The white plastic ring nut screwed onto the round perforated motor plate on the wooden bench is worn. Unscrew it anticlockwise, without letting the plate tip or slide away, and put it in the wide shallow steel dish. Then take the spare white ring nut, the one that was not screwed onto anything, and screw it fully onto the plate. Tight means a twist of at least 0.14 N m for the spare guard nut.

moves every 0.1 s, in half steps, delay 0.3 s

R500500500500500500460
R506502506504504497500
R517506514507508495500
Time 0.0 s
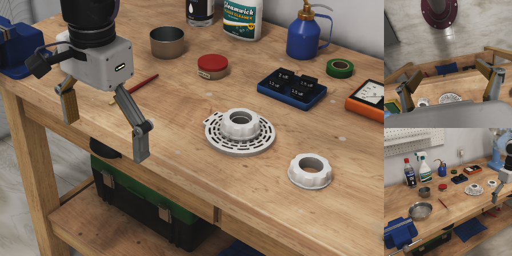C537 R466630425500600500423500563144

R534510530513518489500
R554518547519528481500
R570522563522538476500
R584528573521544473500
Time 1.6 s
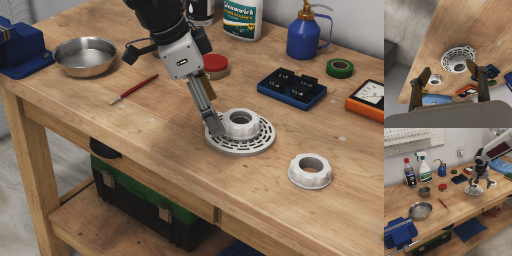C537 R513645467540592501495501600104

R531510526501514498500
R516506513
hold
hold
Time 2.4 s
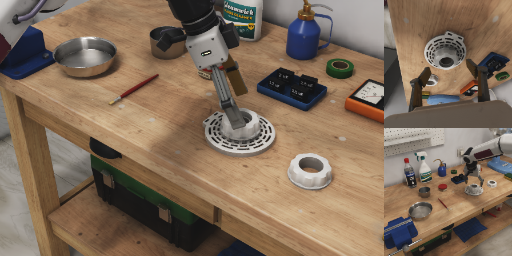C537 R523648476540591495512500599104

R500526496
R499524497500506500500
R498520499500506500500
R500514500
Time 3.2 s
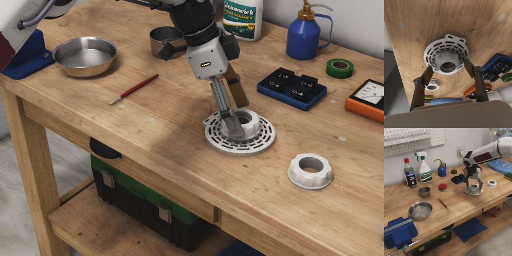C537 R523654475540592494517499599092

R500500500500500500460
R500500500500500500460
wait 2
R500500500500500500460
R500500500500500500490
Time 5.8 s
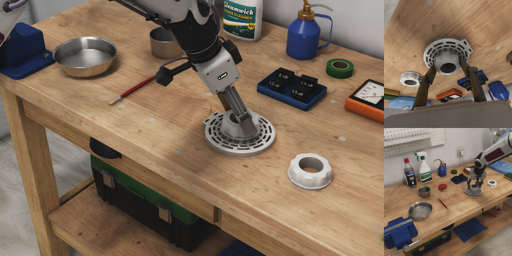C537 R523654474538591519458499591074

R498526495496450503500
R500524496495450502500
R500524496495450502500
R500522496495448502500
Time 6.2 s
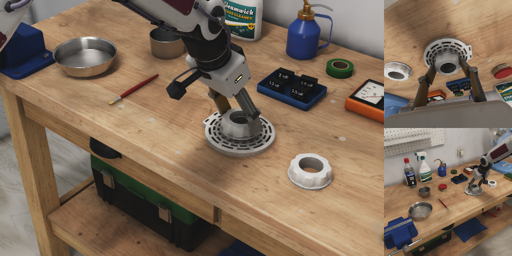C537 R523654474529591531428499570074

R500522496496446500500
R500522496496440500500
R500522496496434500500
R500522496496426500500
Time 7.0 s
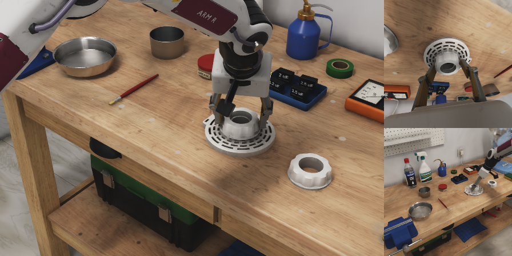C537 R524654474504591541401499511074

R502500501
hold
hold
R500500500
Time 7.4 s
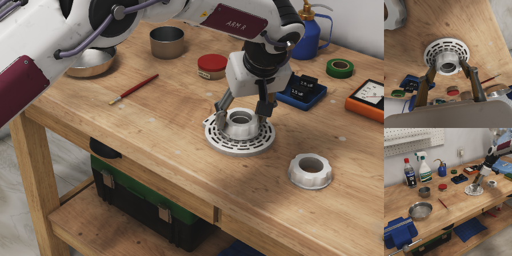C537 R525654474488591539404499473074

hold
R500500500501512498500
R497500501501542498500
R496498500500570500500
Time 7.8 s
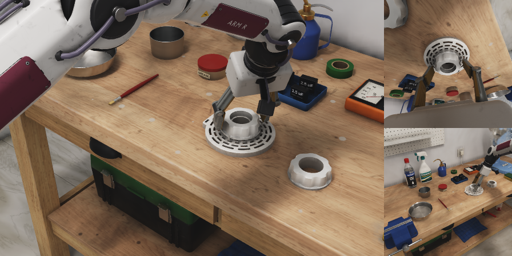C537 R525654474489592538404499473085

R496498500500582500500
R498498499498578499500
R497500501498570499500
R497500501500564500500
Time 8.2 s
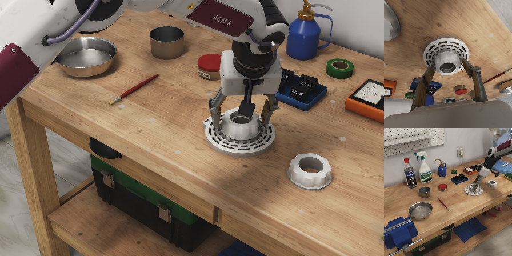C537 R524654474500592540400500500085

R497500501500560500500
R497498501500556500500
R499500502500554500500
R500500500500552500500
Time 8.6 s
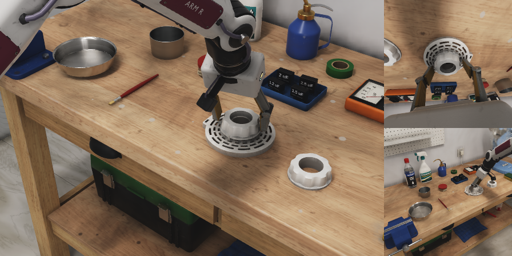C537 R524654474517592537409500542085

R499500502500552500500
R499500502500552500500
R498500504500556500500
R499500502500558500500
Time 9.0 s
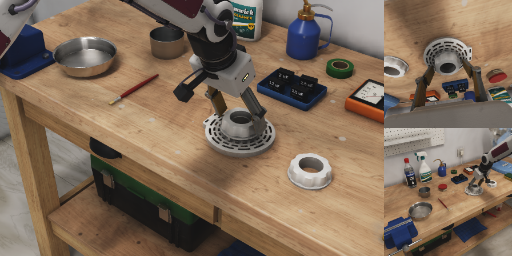C537 R524654474529592528430500572085

R497500501499562502500
R500502500500568500500
R499500502500576500500
R501502503498586499500
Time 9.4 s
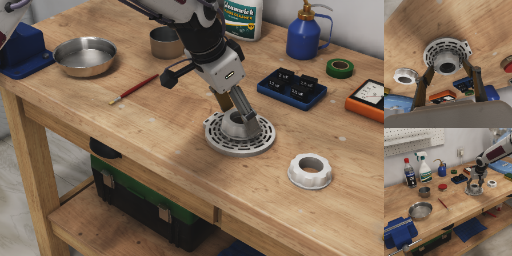C537 R523654474536592518455500589085

R500500504500580500500
R499502502500554500500
hold
R500500500
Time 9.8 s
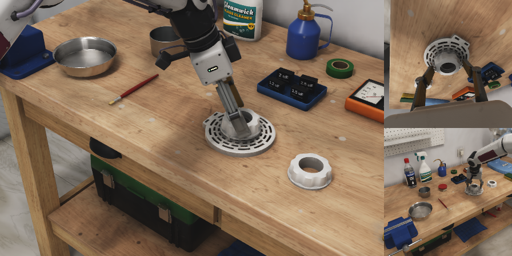C537 R523654475539592497507500600085

hold
hold
R500500500500500500460
R500500500500500500460
R500500500500500500460
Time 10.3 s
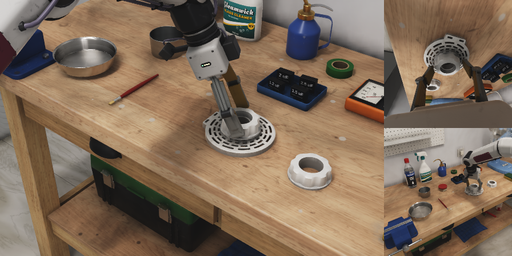C537 R523654475539592494517500599085

hold
R500500500500500500460
R500500500500500500490
R500504500500498500490
R499514497500498500490
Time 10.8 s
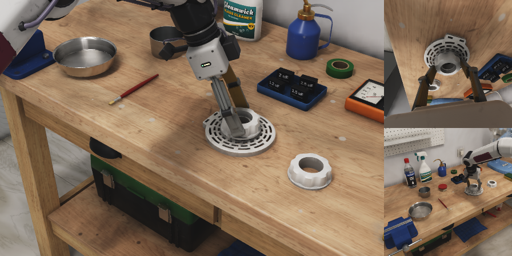C537 R523654475539592493517500599073

R497522496500486500500
R498524495500456500500
R497524494499428502500
R498522492499418502500
R499522493499422502500
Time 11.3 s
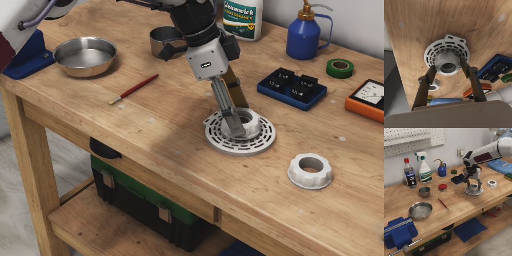C537 R523654475540591495512500599073

R498522495499432502500
R498522495498438504500
R498522495498442504500
R498522495496446503500
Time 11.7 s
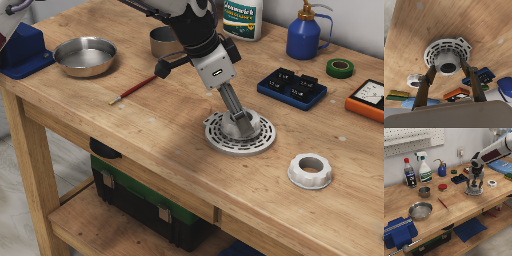C537 R523654475539591515465500594073

R498522495497448501500
R498522495497450501500
R498522495497450501500
R498522495496450503500
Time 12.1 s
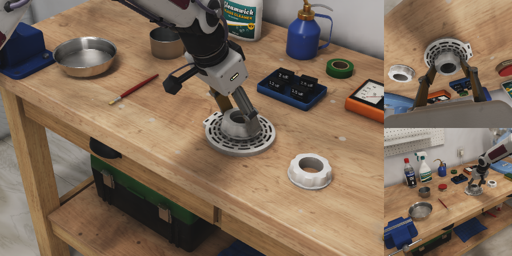C537 R523654474532591526438500578073

R498522495496448503500
R498522495496444503500
R500522496497440501500
R500522496496434500500
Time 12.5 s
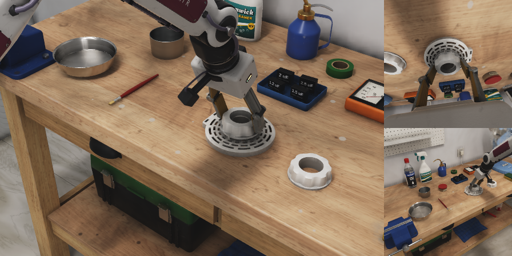C537 R524654474522591535415500553073

R500522496496426500500
R500522496496416500500
R502520496496418500500
R501510498496442498500
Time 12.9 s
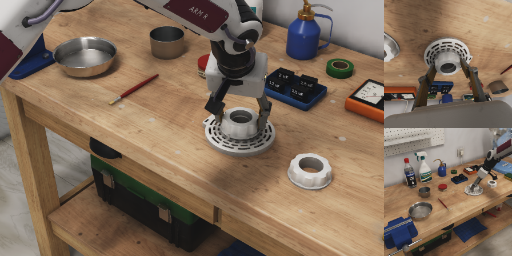C537 R524654474510591540403500523073

R501502498496470498512
R501500498498490499500
hold
hold
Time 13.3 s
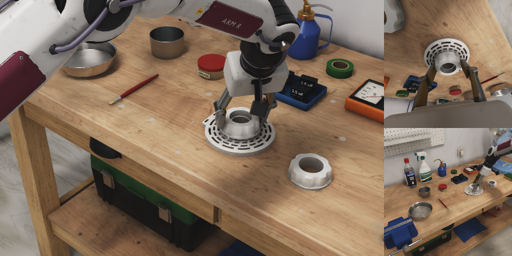C537 R524654474490591539403500477073

hold
hold
R499500502500510500500
R499500502500540500500
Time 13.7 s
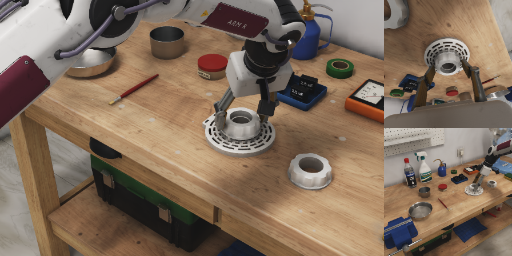C537 R525654473489592538404500472086

R497500501500568500500
R496498500500582500500
R496498500500578500500
R497498501500570500500
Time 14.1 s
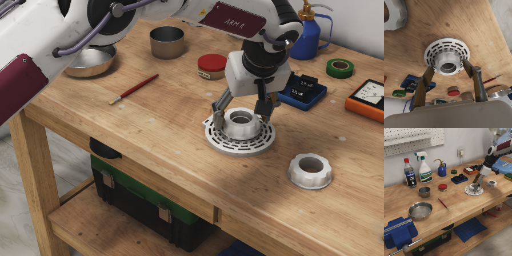C537 R525654474494592540401500485086

R499498502498564499500
R499500502498560499500
R497500501500556500500
R497502501500554500500
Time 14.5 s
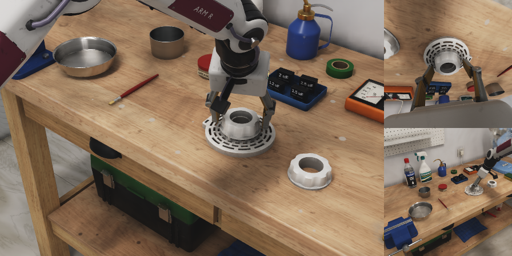C537 R524654474511592539404500527086

R497500501500552500500
R498498504500552500500
R499498502500554500500
R499500502500556500500
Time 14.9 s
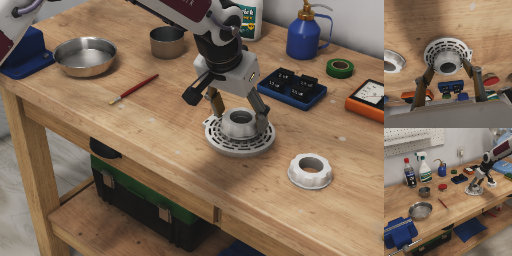C537 R524654474525592531422500562086

R499502502500558500500
R499502502500562500500
R499500502500566500500
R499500502498574499500
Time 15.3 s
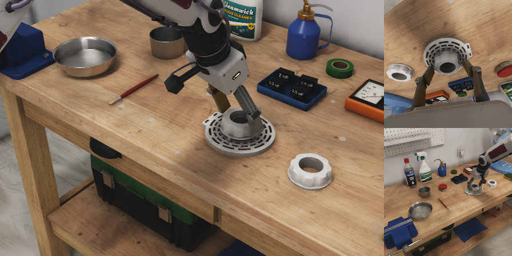C537 R523653474533592522446500584086

R501500503498584499500
R500502504500582500500
R499500502500556500500
hold
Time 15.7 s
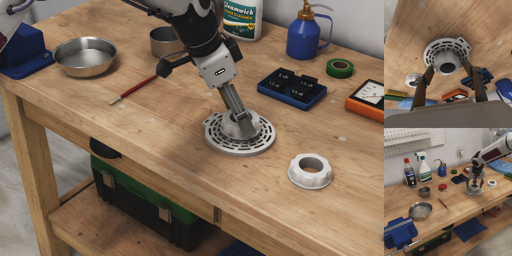C537 R523653475539592509479500598086

R500500500
R502500501501500498500
hold
R500500500
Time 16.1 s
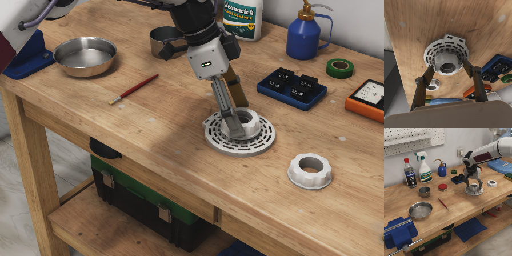C537 R523654475539592493516500599086

hold
R500500500500500500460
R500500500500500500460
R500500500500500500460
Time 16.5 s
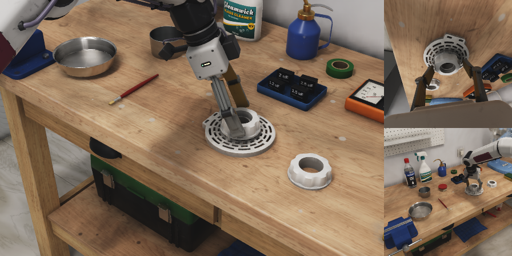C537 R523654475540592494516500599086

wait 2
R500500500500500500490
R498504499500500500490
R497514496500498500490
R497522496499488502500
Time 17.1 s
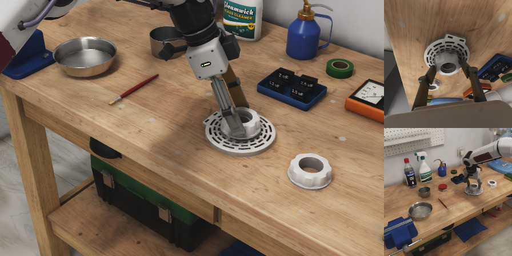C537 R523654475540592494516500599073

R498524495499458502500
R497524494499430502500
R498524492499416502500
R498524492499420502500
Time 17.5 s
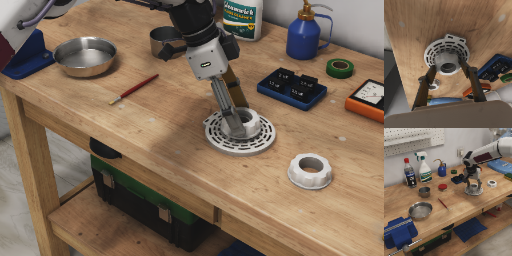C537 R523654475540591495512500599073

R498522495498430504500
R498522495498436504500
R498522495498442504500
R498522495499446502500
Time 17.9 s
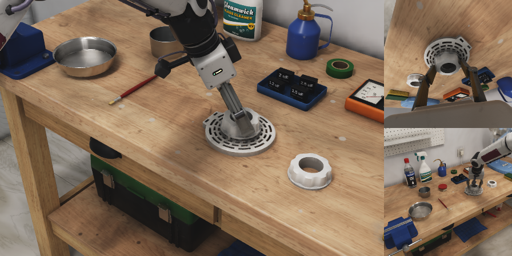C537 R523654475539591515465500594073

R498522495497450501500
R498522495497450501500
R498522495496450503500
R498522495496448503500
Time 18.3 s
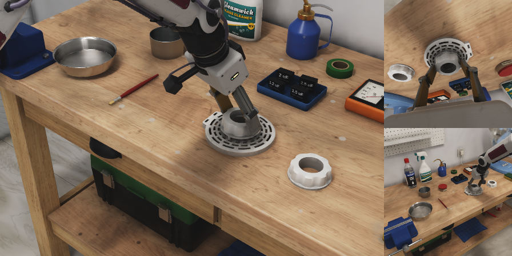C537 R523654474532591526437500578073

R498522495496448503500
R498522495497444501500
R498522495497440501500
R498522495497432501500
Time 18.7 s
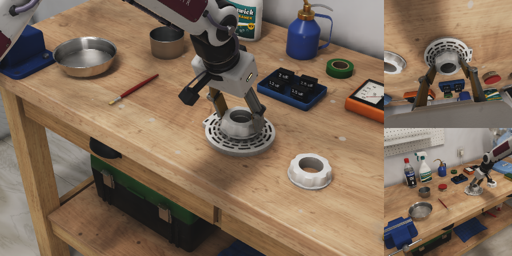C537 R524654474521591535414500552073

R500522496496424500500
R500522496496416500500
R500518496496422500500
R501508498496446500500
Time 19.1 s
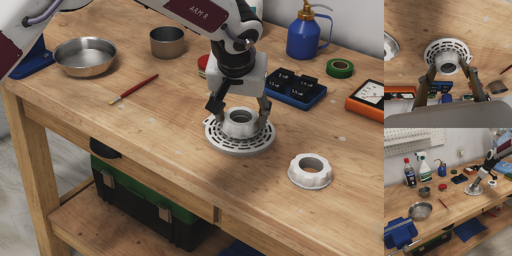C537 R524653474509591541403500522073

R501500498496472498512
R500500500
hold
hold
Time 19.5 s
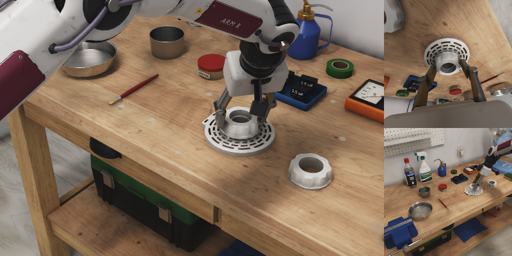C537 R524653474490591539403500475073

R500500500500500500500
hold
R500500500500512500500
R499500502500542500500
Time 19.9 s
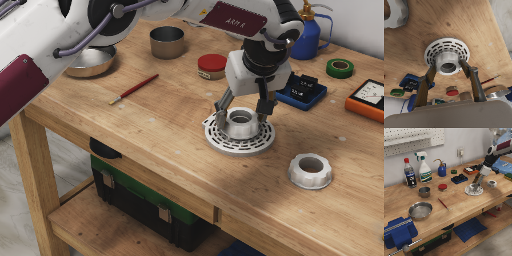C537 R524653474490592538404500473085

R497500501500570500500
R496498500500582500500
R496498498500578500500
R497498501500570500500
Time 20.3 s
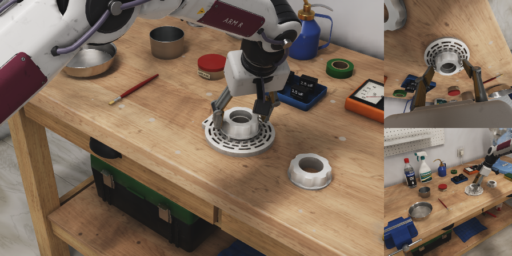C537 R524654474495592540401500487085

R499500502500564500500
R496500503498558499500
R497500501498556499500
R497500501500554500500
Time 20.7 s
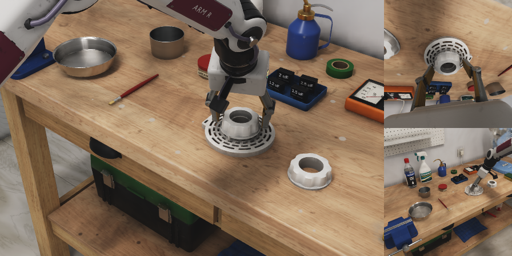C537 R524653474511592539404500529085

R500500500500552500500
R499500502500552500500
R499500502500552500500
R499500502500556500500
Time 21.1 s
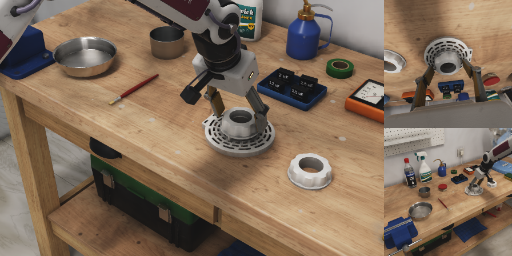C537 R523653474524592532420500560085

R499500502500558500500
R499500502500564500500
R499502502500570500500
R498500504500578500500
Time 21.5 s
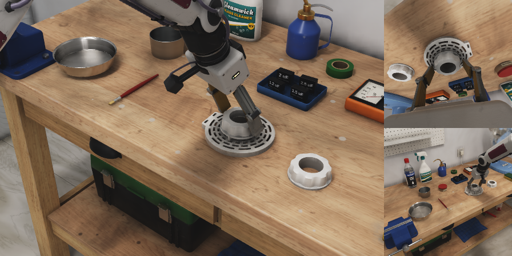C537 R523653474534592521447500585085

R500500504500586500500
R500500504500578500500
R500502500500550500500
hold
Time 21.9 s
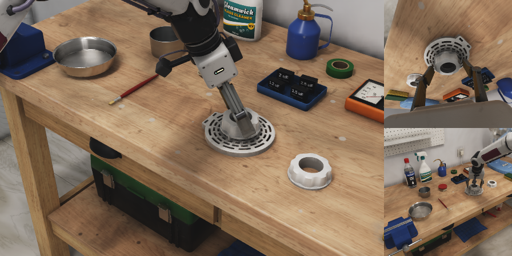C537 R523653475539592508481500598085

hold
hold
R500498500500500500460
R500500500500500500460
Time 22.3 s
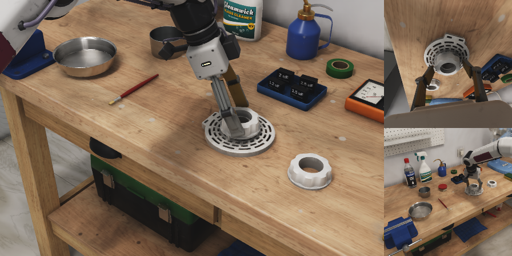C537 R523653475539592494516500599085

R500500500500500500460
hold
R500500500500500500460
R500500500500500500490
R500500500500500500490
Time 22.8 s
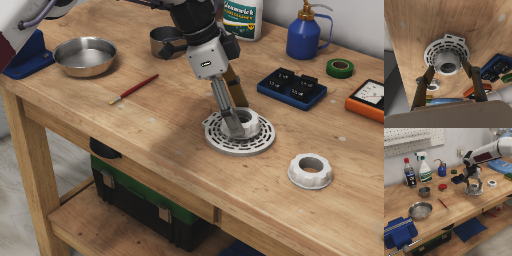C537 R523653475539592494516500599074

R500510500500498500490
R498520499500494500500
R497522496500468500500
R498522495500438500500
R498522495500420500500
R498522495499420502500
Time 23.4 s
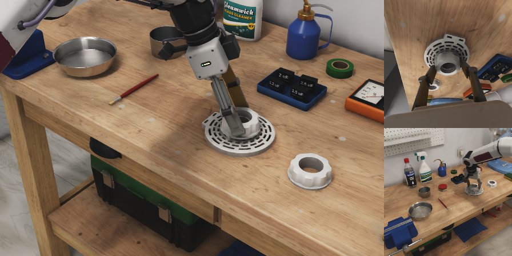C537 R523653475539592494514500599072

R498522495499426502500
R498522495499434502500
R498522495499440502500
R498522495499446502500
